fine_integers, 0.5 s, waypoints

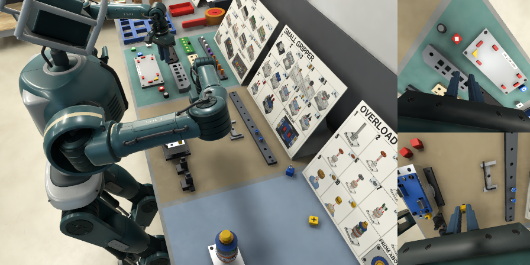R 415 -3 123, 1 0 -100, 100 1 1, 12. L 350 448 109, 0 0 -100, -52 86 0, 20. Base. Camera 200 -889 938, 14 71 -69, 96 -26 -7
41536,-272,12330,22023,22280,95,1183,34984,44751,10928,-8451,30248,7,1971,0,0,0

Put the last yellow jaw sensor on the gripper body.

30164,8587,13475,22189,22259,104,0,34980,44756,10923,-8451,30246,1,1873,4,11,2
